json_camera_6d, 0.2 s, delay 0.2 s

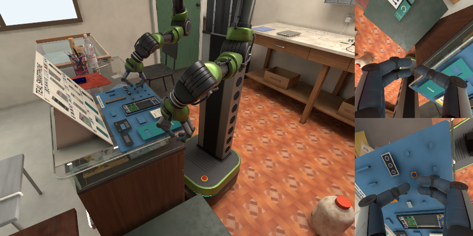R -225 -164 1038, -10 83 55, 95 -8 30, 12, tips 0 -15 129, 12 14 131, -12 14 131. L -5 67 663, 3 81 59, -92 -21 32, 8, tips 0 13 129, 12 -12 131, -12 -11 131. Base. Camera 501, -3 -81 -59
{"right": {"position": [-0.225, -0.164, 1.038], "rotation": [-0.291, -0.556, 0.778, 0.951, -0.079, 0.299], "gripper": 0.012, "thumb": [0.000, -0.015, 0.129], "index": [0.012, 0.014, 0.131], "middle": [-0.012, 0.014, 0.131]}, "left": {"position": [-0.005, 0.067, 0.663], "rotation": [-0.382, 0.556, -0.738, -0.924, -0.206, 0.323], "gripper": 0.008, "thumb": [0.000, 0.013, 0.129], "index": [0.012, -0.012, 0.131], "middle": [-0.012, -0.011, 0.131]}, "base": [0.000, 0.000, 0.000]}

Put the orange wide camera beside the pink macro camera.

{"right": {"position": [-0.226, -0.157, 1.054], "rotation": [-0.288, -0.561, 0.776, 0.951, -0.071, 0.301], "gripper": 0.013, "thumb": [0.000, -0.016, 0.130], "index": [0.012, 0.014, 0.131], "middle": [-0.012, 0.014, 0.131]}, "left": {"position": [-0.005, 0.068, 0.663], "rotation": [-0.382, 0.556, -0.738, -0.924, -0.205, 0.323], "gripper": 0.008, "thumb": [0.000, 0.013, 0.129], "index": [0.012, -0.012, 0.131], "middle": [-0.012, -0.012, 0.131]}, "base": [0.000, 0.000, 0.000]}
